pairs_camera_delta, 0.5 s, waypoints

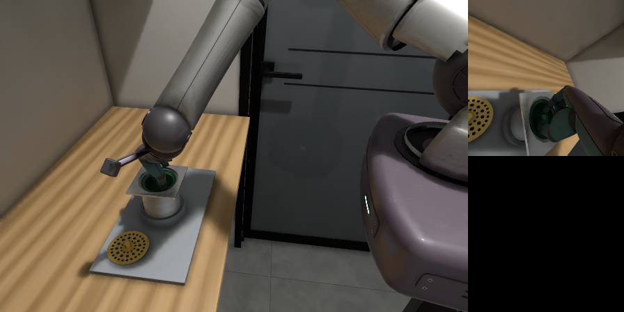R -172 57 694, 9 72 69, -63 -49 60, 11, tips 15 28 125, 15 65 126, 7 44 69, -10 40 62, -22 40 56. Camera 568, 2 -81 -59

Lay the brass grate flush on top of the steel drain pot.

position x=-3 y=-29 z=-29 grip=+1 thumb thumb_x=+0 thumb_y=+0 thumb_z=+0 index index_x=+0 index_y=+0 index_z=+0 middle middle_x=-1 middle_y=+0 middle_z=+4 ring ring_x=+0 ring_y=-1 ring_z=+4 little little_x=+0 little_y=+0 little_z=+2
